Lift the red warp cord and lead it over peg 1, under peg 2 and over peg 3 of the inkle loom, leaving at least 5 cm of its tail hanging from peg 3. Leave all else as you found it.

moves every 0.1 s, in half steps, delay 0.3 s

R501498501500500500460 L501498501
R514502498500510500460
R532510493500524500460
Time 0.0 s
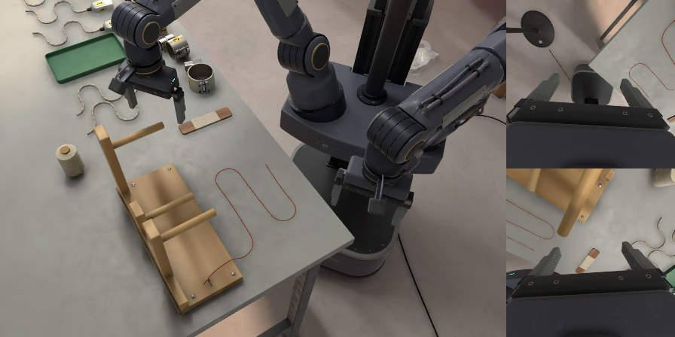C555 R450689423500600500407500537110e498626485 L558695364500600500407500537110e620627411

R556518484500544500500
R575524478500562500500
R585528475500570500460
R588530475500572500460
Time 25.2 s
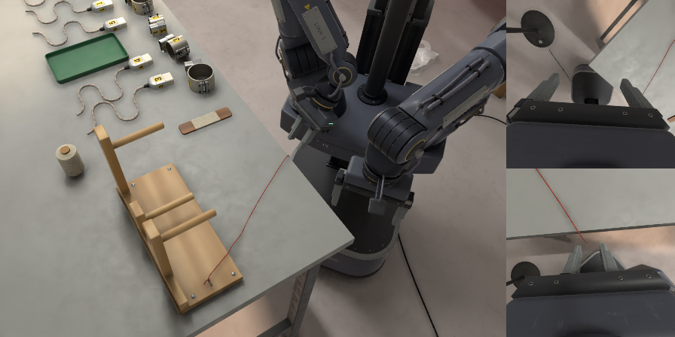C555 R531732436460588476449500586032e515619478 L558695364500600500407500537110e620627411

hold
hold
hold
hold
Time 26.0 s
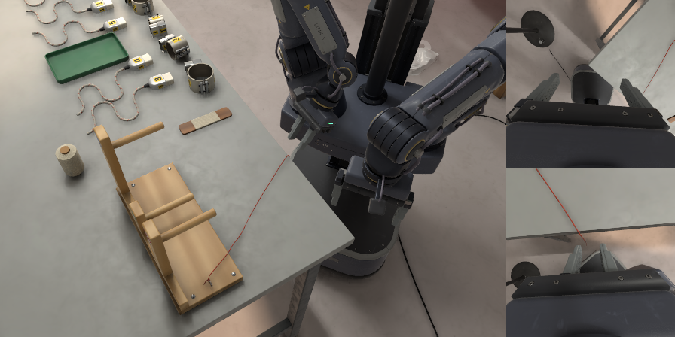C555 R531732436460588476449500586032e515619478 L558695364500600500407500537110e620627411

hold
hold
hold
hold
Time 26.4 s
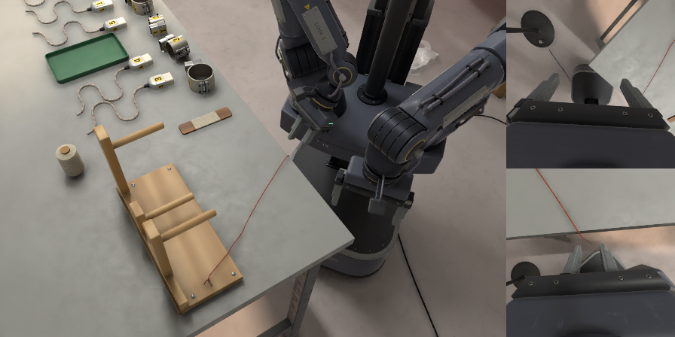C555 R531732436460588476449500586032e515619478 L558695364500600500407500537110e620627411

hold
hold
hold
hold
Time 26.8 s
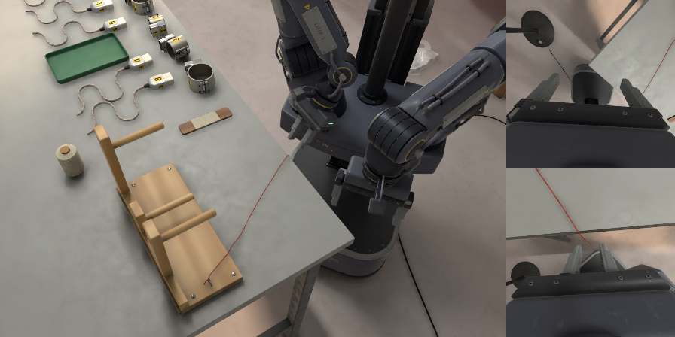C555 R531732436460588476449500586032e515619478 L558695364500600500407500537110e620627411

R497482506500498500500 L496506520496504501460
R489460512502494496500 L490512539493510504460
R475434520503490494500 L484520566488518505460
R462420524506484492500 L479528584485522508460
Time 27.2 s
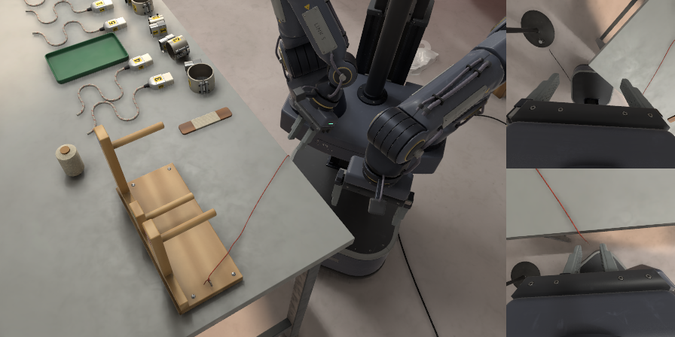C555 R531731437460589476448499586032e514619480 L558696365500600499408500538110e621626411

R441430527506476492500 L474532596484524509460
R419450527506470492500 L472534601484526509460
R401470528507466493500 L471536602484528512468
R391484526507464496500 L472538603485528513500
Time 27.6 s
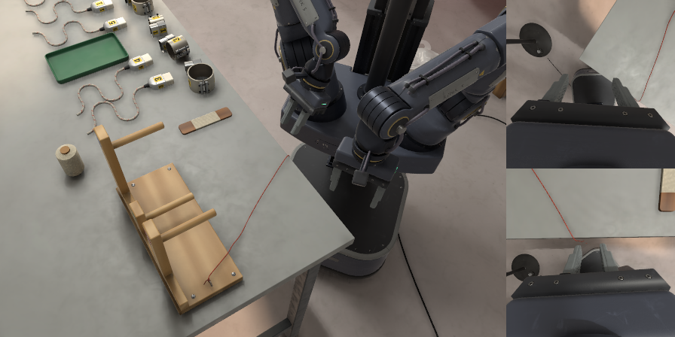C555 R521716442469592475437500578032e511624516 L553702383493599489415500553059e625622419

R387490524507464496500 L474536602485528513500
R390492524509464498500 L474536602485528513500
R413494520506472500500 L472538598488526514500
R437496514504480502500 L473542595488526514500
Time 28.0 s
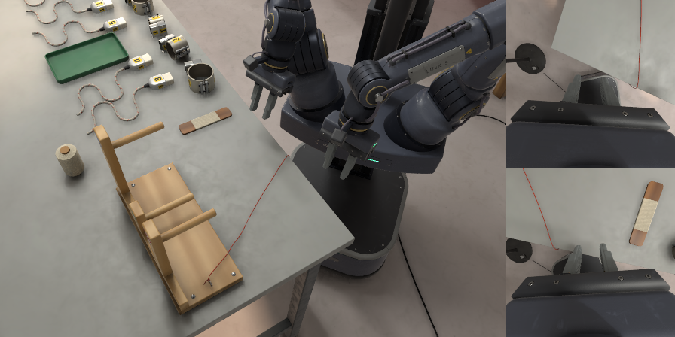C555 R499713447481594473420501560032e516634537 L547710404481596480428500569035e628619426

R466498507504488502500 L470550583491524514500
L469558571492520512500
L470568557494516511500
L472568547494512511500
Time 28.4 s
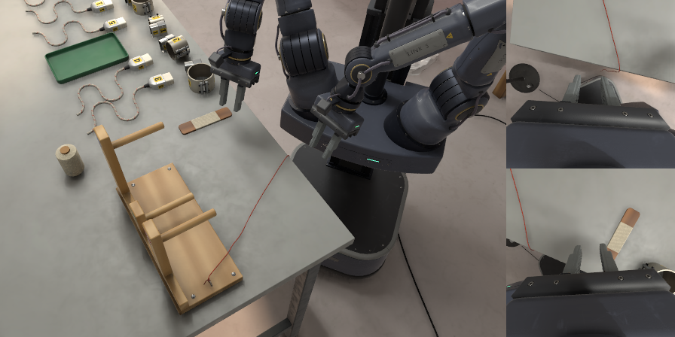C555 R487712450486595473413501549032e516635538 L542718421469592477440500580035e623618431

L480556532495508507500
L485544522498506504500
L492524510
L498510504
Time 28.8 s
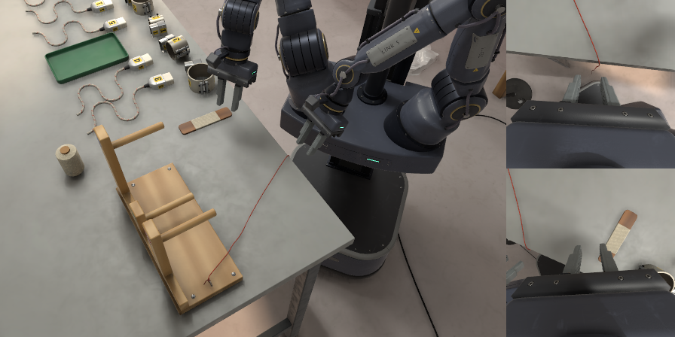C555 R487712450485595473413500549032e516634538 L536732431461589476448500585035e608620439

L503500500499500501500
hold
hold
hold
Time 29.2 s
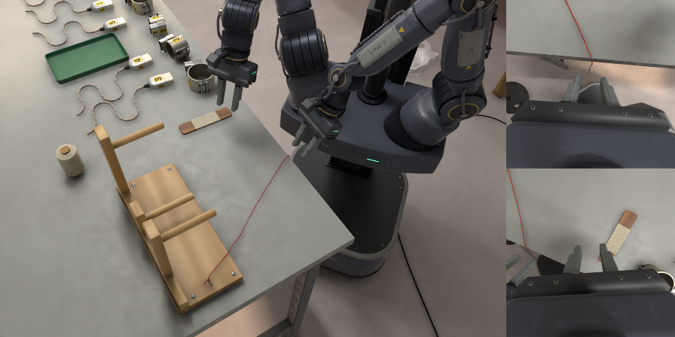C555 R487712450485595473413500549032e516634538 L535736433460588476449500586035e604620443

hold
hold
R503498497 L501496499
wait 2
R503498500
hold
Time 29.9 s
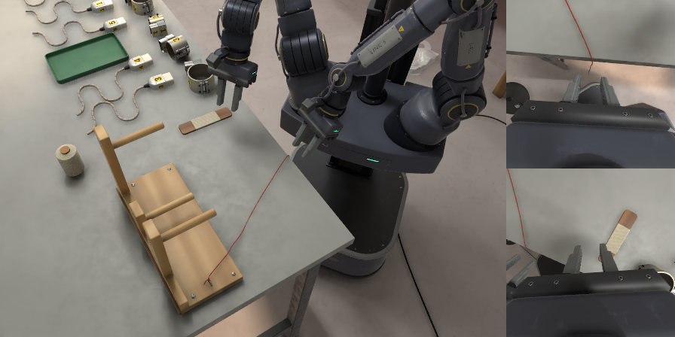C555 R487712449485595473413500549032e516634537 L535735433460588476449500586035e604620443

L499504499
L493514495
L489524491
L488528489
L486528491
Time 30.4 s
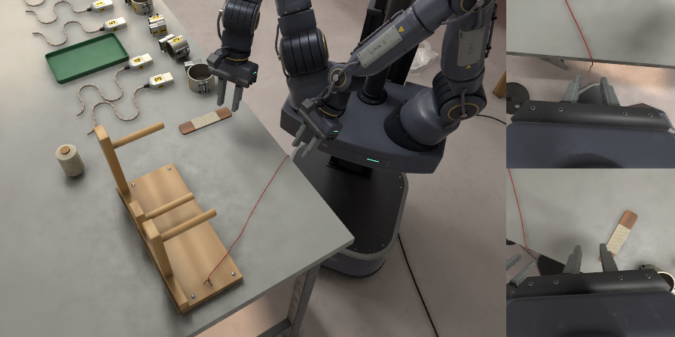C555 R487712449485595473413500549032e516634537 L533737432460588476449500586035e603621443

L485528489
L484530488
L485530489e462520518
L486528491
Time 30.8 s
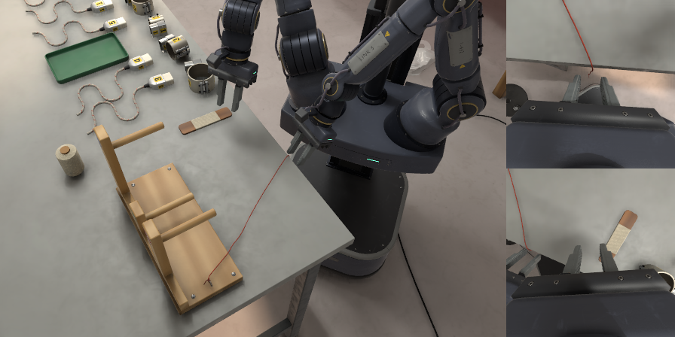C555 R487712449485595473413500549032e516634537 L530743430460588476449500586035e595624446

L486526491
L490518492
hold
hold
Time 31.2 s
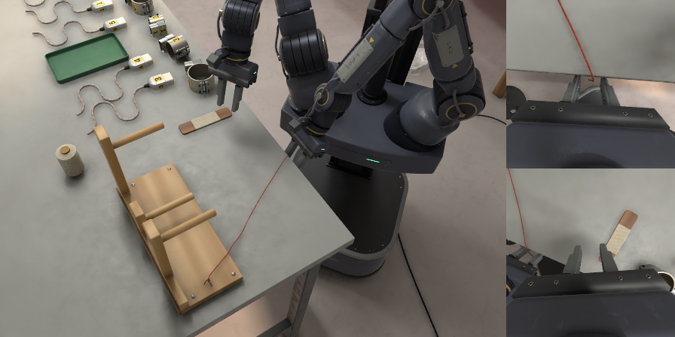C555 R487712449485595473413500549032e516635538 L527750428460588476449500586035e587628450

hold
L501500499500500500466
hold
hold
L501498501
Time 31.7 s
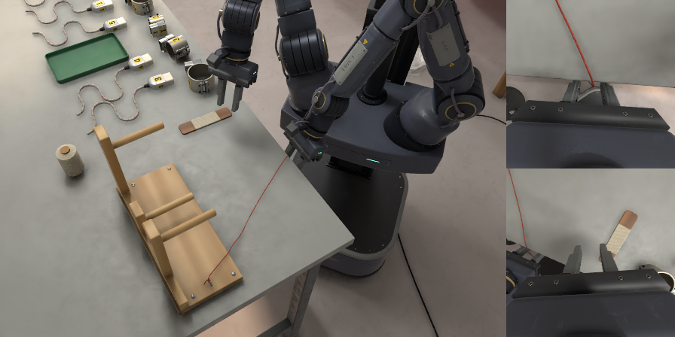C555 R487712449485595473413500549032e516635538 L526750427460588476449500586035e585629452

hold
hold
hold
hold
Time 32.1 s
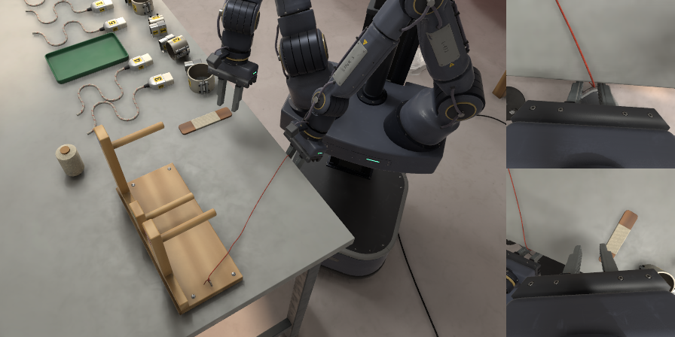C555 R487712449485595473413500549032e516635538 L526750427460588476449500586011e585629451

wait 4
L501500501
hold
hold
hold
L511486506503500497500
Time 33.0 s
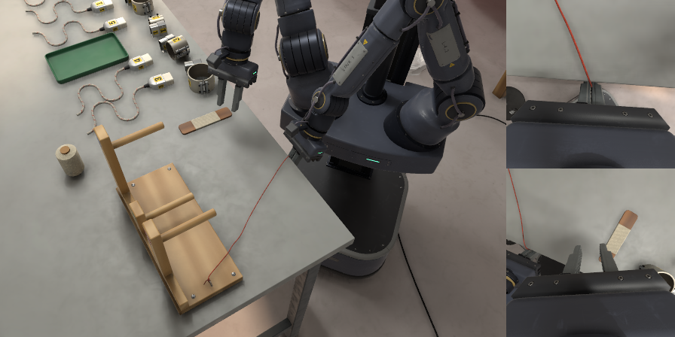C555 R487712449485595473413500549032e516635538 L526750428460588476449500586001e585629452

L521468511506500492500
L525450510508500488500
L524440511508502485500
L517428507508504485500
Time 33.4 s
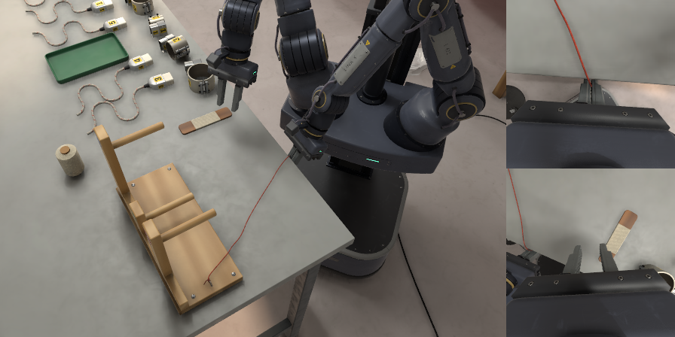C555 R487712449485595473413500549032e516635538 L528747429462590477449500586001e590627442

L509418498509506486500
L499412487508508490500
L494412478505510493500
L489412467500512500500
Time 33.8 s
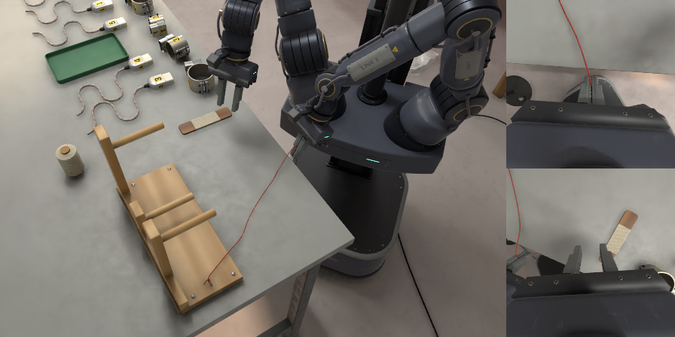C555 R487712449485595473413500549032e516635538 L531733430471594483451500587001e604624426

L484414455497512506500
L480414448495512510500
L479414447495514512500
L477414445495514512500
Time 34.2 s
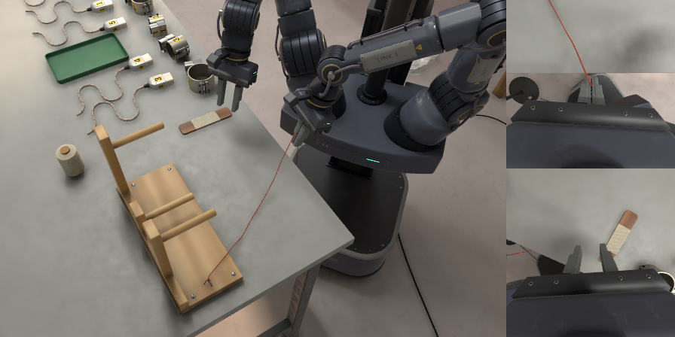C555 R487712449485595473413500549032e516635538 L528712422470594486459500591001e615623421

L477416445495514512500
L477416445495514512500
L479418444494514514500
L476430444496514514500e511510476
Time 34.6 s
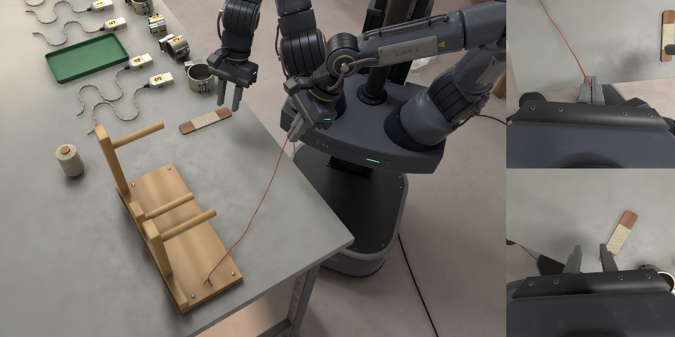C555 R487712449485595473413500549032e516635538 L524697412462591487468500595001e622623419

L473440441496514514500e504512469
L473454438496512514500e499514469
L476464441496512514500
L476474441496512514500
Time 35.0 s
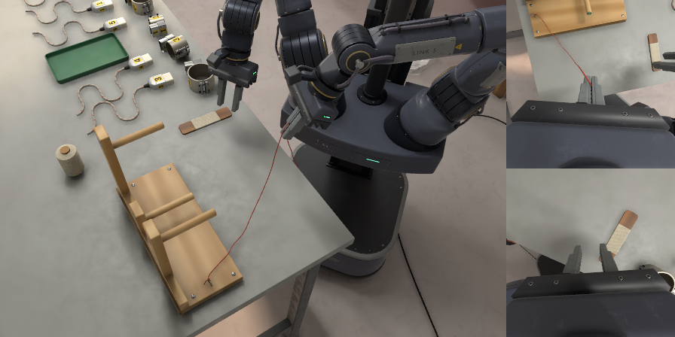C555 R487712449485595473413500549032e516634538 L518681399452587489478500598001e624624414

L477480445496512514500
L480486451498510513500
L484488461499506511500
L491494478500504506500
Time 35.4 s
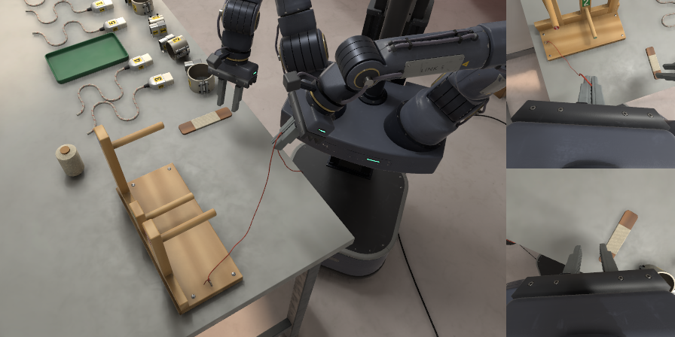C555 R487712449485595473413500549032e516634537 L513676387443582492487500599001e623628408

L499498493
hold
hold
hold
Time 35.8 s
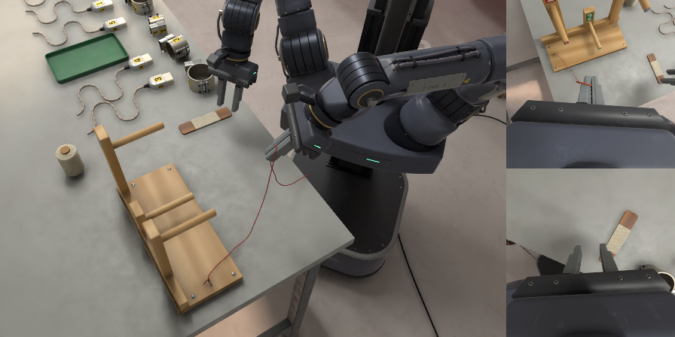C555 R487712449485595473413500549032e516634537 L510675381439579494490500600001e622630404

hold
L503496503
L504496504
hold
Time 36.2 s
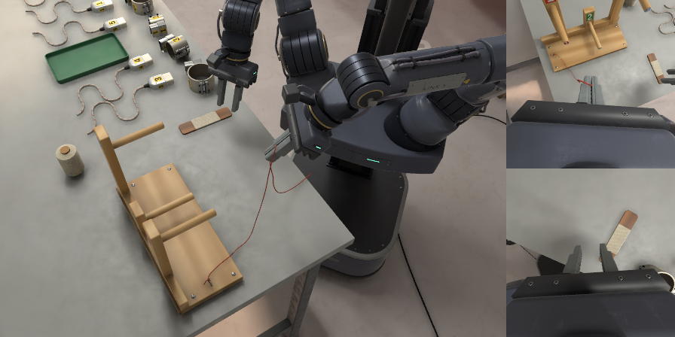C555 R487712449485595473413500549032e516634537 L510675382439579494490500599001e622630404

hold
hold
hold
hold
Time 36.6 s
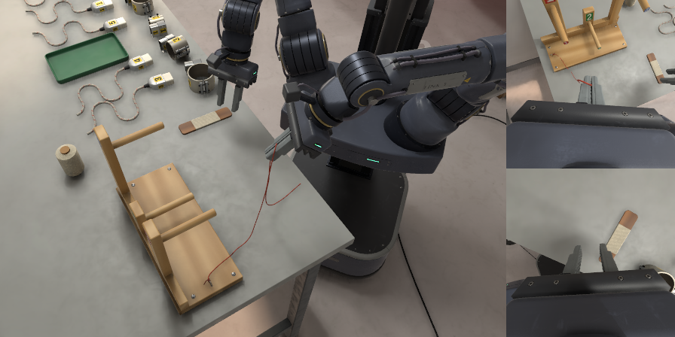C555 R487712449485595473413500549032e516634537 L511674382439579494490500599001e622630405

hold
hold
hold
hold
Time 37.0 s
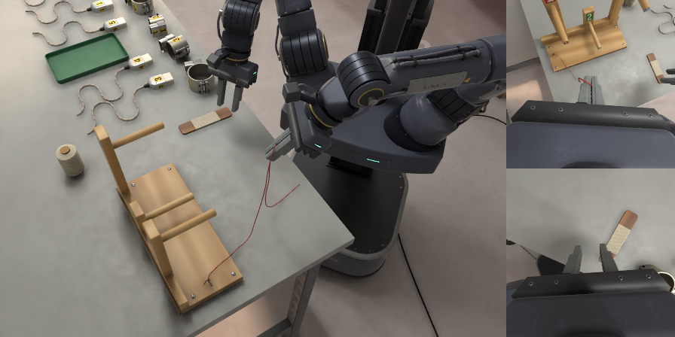C555 R487712449485595473413500549032e516634537 L511674382439579494490500599001e622630405

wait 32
R513500488496500501500
R526504469494502503500
R544508444491502505500
R556510428490502507500
R562510422487502506500
R565510420487502506500
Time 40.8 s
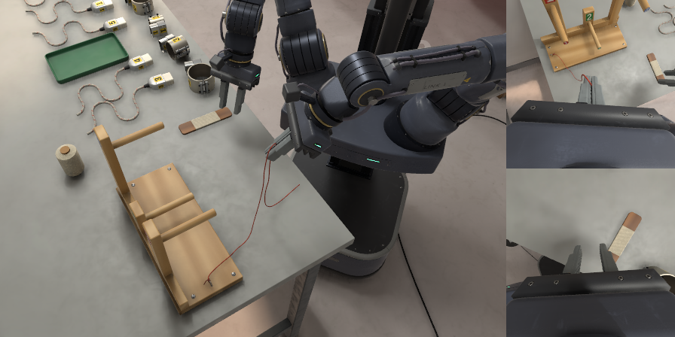C555 R491713445483594471413500549032e515631533 L511674382439579494490500599001e622630405

R564512418487504506500
R559514417488504505500
R552516415488504505500
R547518417488504505500
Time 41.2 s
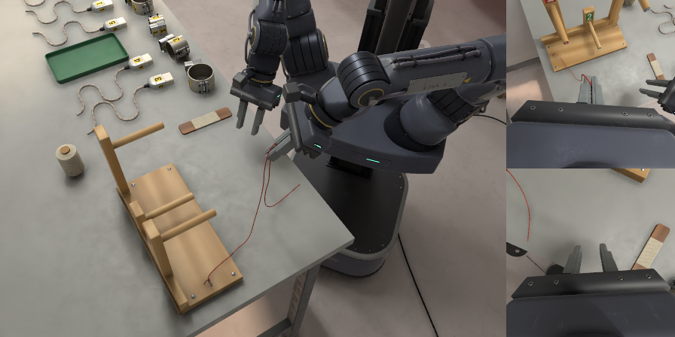C555 R503715428478591464414499551032e512624515 L511674382439579494490500599001e622630405

R541518420488504505500
R537518421490504507500
R527514435491504505500
R521510452494504503500e519500437
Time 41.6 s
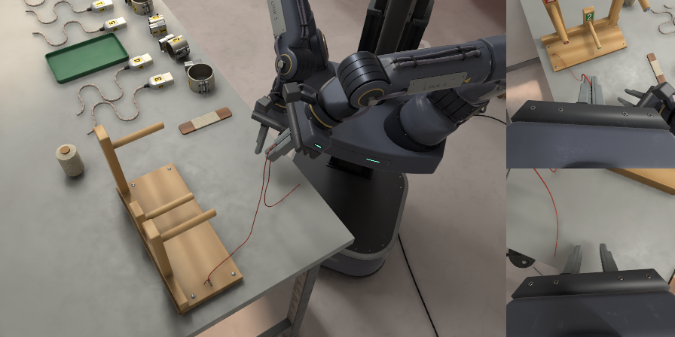C555 R514720409473586458416500554032e511620491 L511674382439579494490500599001e622630405

R511504476
R505500493
hold
hold
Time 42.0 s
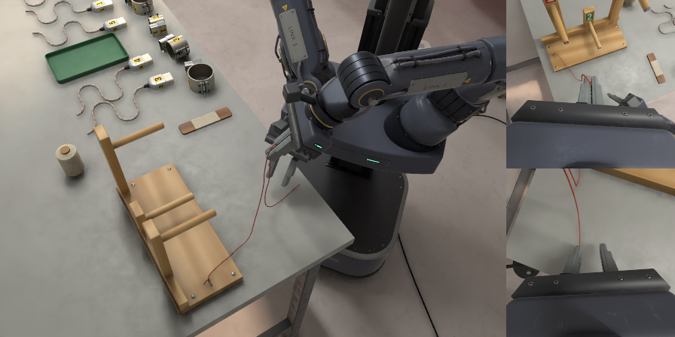C555 R518723398469584456418500557032e514620477 L511674382439579494490500599001e622630405

hold
hold
R500498503
R498498504
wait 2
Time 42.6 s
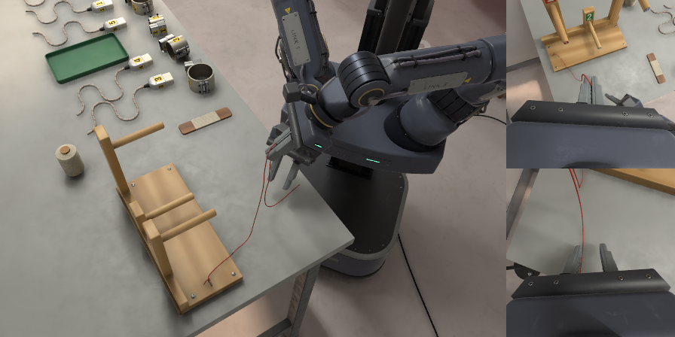C555 R518723398469584455417500556032e514620477 L511674382439579494490500599001e623630405

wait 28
R501502486499504501500
R500508470499508501500
R498514462500510500500
R493516466500510500500
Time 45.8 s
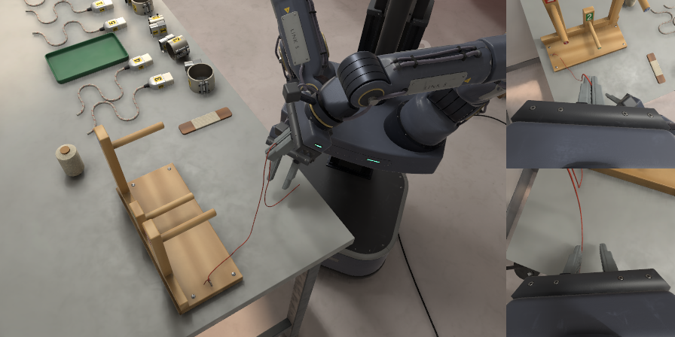C555 R518723397469584455418500557032e514620476 L511674382439579494490500599001e622630405

R489520473
R486524478
R487524482500502500500
R488520487
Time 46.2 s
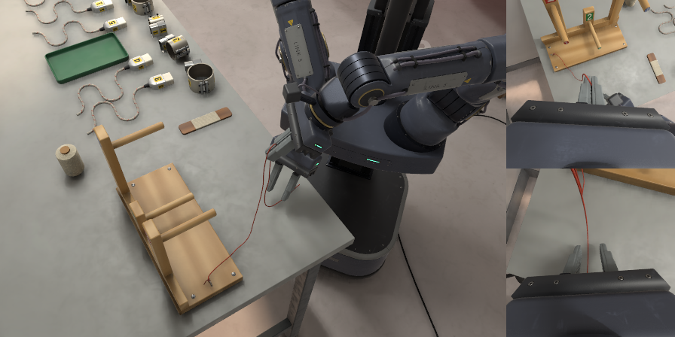C555 R517726390466584458422500562032e516622466 L511674382439579494490500599001e622630405

R492512491
hold
hold
R501498501500500500468
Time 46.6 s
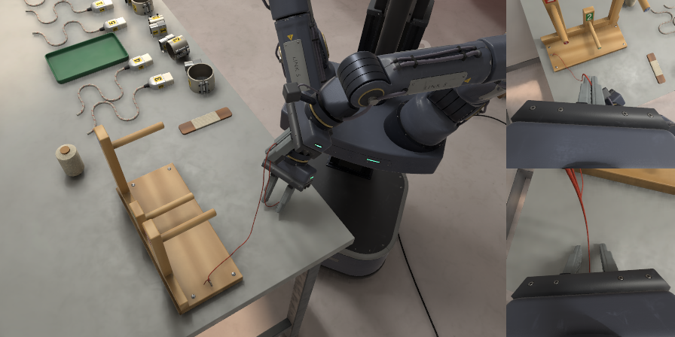C555 R514731386466584458422500563032e516623460 L511674382439579494490500599001e623630405

hold
R501498501
hold
hold
hold
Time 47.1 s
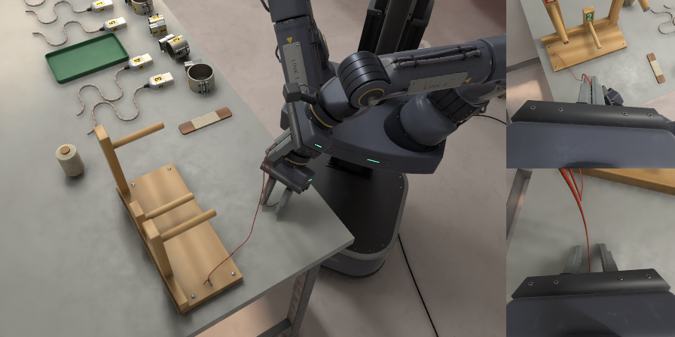C555 R514731386466584458422500563019e516623460 L511674382439579494490500599001e623630405

hold
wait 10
R497492511500496500500 L513510491500502497500
R490484522500492500500 L529524479500504494500
R486478526499488501500 L549540464500508492500
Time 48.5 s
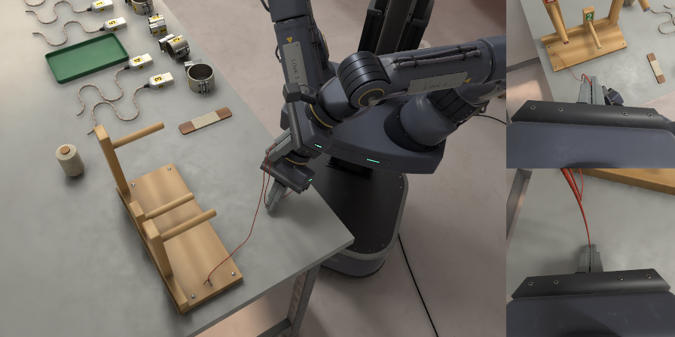C555 R514731386466584458422500563000e516623460 L511674382439579494490500599001e623630405

R486474526500488500500 L563550456501512489500
R488470522500490500500 L569560454501512486500
R491466519500490500500 L566566459501510486500
R492462515500492500500 L558572472501508486500
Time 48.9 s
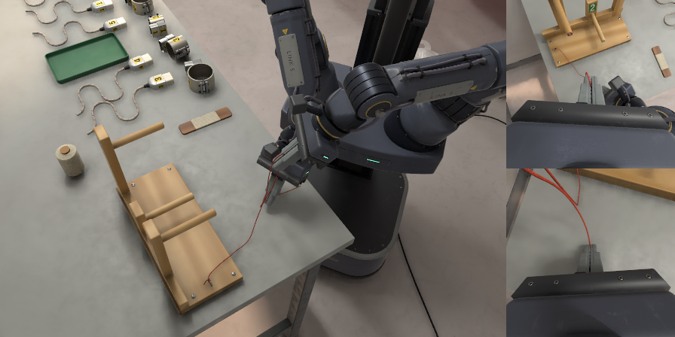C555 R511727391469584456418500557000e514621469 L519682375443582497495500600001e627632401

R494460511500494500500 L550578484501506486500
R494460508500494500500 L541584498499502487500
R494460508 L538588506499500487500
R495462507500496500500 L535586512499500487500
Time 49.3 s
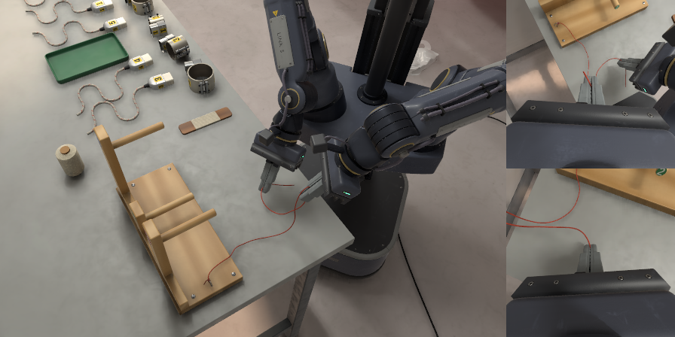C555 R509721394471584454415500553000e511620480 L530695368451587501501500600001e631635398

R498468507500496500500 L532582512501500489500
R498480504 L526572511500500492500
L519552509499500493535e499512487
L512526505e500508492
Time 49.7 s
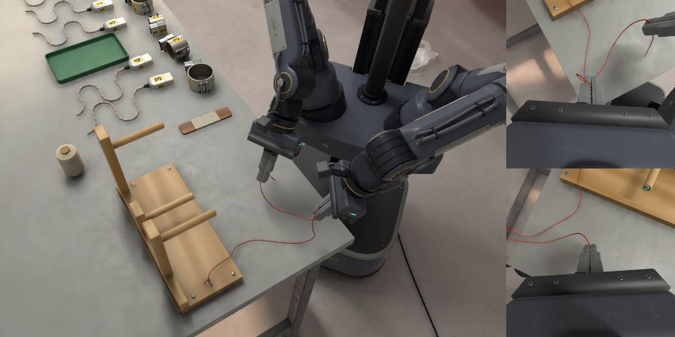C555 R508713395473584453413500550000e511620487 L538713369459591501502500600001e632636396

L504508502
hold
hold
hold
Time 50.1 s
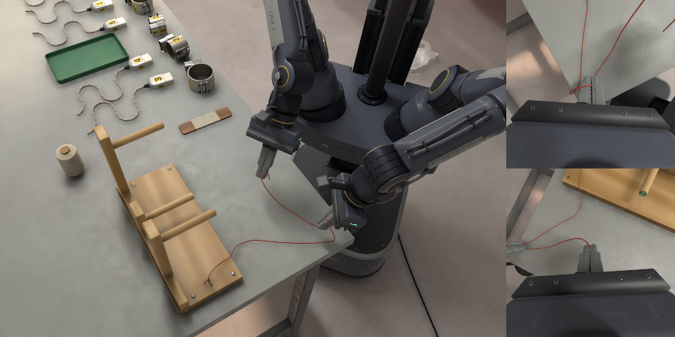C555 R508711395473584453413500549000e511620488 L541723370463593501502500600021e632638394

L503496503
L510484502500498500500
L521468500500494500500
L537448499500490500500
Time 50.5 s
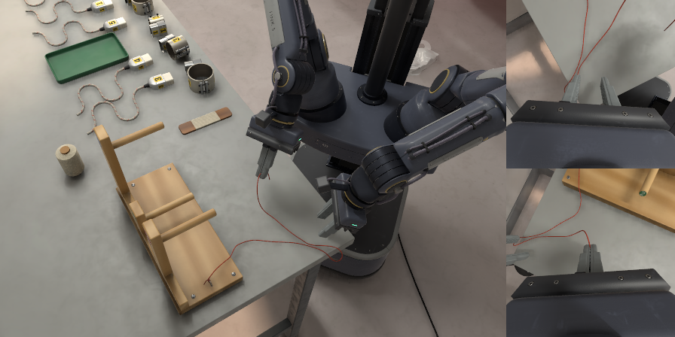C555 R508711395473584453413500549000e511620488 L541723370463593501502500600036e632638394

L550432498500486500500
L558426496500484500500
L566430489500482497500
L572440481502478496500
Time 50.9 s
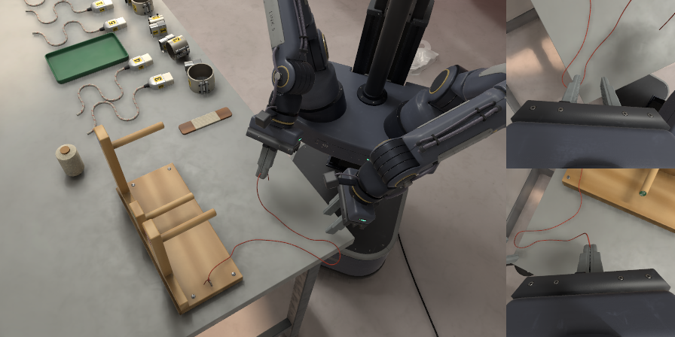C555 R508711395473584453413500549000e511620488 L548713370463593498495500600036e638633401

L578444473502474493500
L575452470502474493500
L574456468502474493500
L559466476502480496500
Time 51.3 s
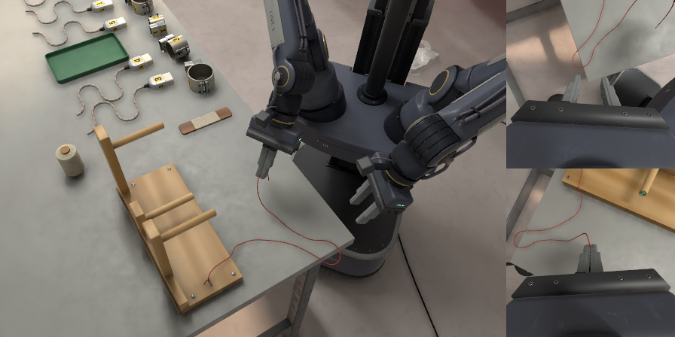C555 R508711395473584453413500549000e511620488 L561701367465593494482500598036e647627412

L543476482502486496500
L522486491
L507496499
hold
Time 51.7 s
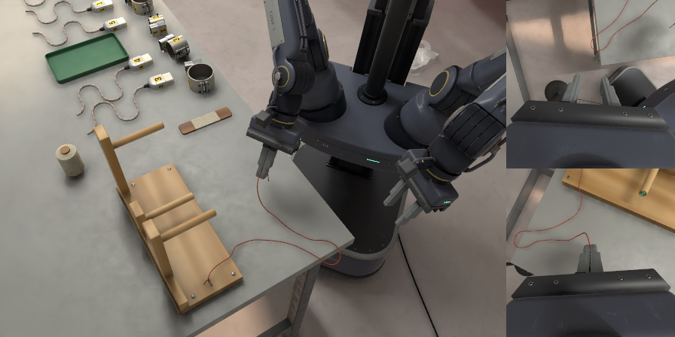C555 R508711395473584453413500549000e511620488 L575693361470595489466500594036e651625418

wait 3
L499498501
hold
L499498501
hold
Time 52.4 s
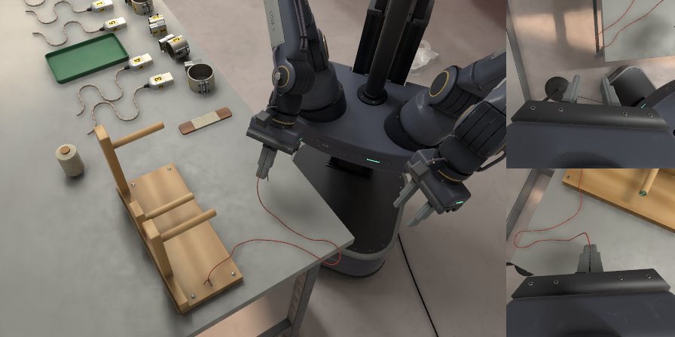C555 R508711395473584453413500549000e511620488 L576692360471595489464500593036e651625418

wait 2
R498484489500498500500
R493468468499494501500
R489444443499490501500
R484426423499488501500
